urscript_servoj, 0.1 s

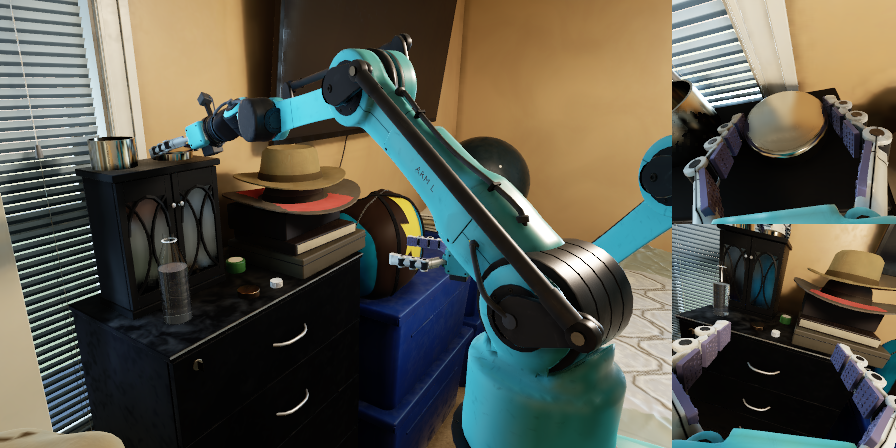R joints -47 73 138 90 53 90, 438 558 151, -17 99 0, 99 17 0, 116. L joints 70 55 100 -48 30 -128, 262 1091 349, -5 94 -34, 100 6 0, 92. Torso joints 432. Camera -428 120 498, 78 55 -29, 57 -82 0
servoj([-0.8189, 1.2761, 2.4080, 1.5776, 0.9235, 1.5627]) # right
rq_move(0) # right
servoj([1.2225, 0.9548, 1.7473, -0.8377, 0.5233, -2.2324]) # left
rq_move(54) # left
set_torso([0.432])

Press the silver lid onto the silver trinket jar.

servoj([-0.8187, 1.2747, 2.4093, 1.5781, 0.9237, 1.5623]) # right
servoj([1.2297, 0.9290, 1.6585, -0.8301, 0.5177, -2.2411]) # left
rq_move(79) # left
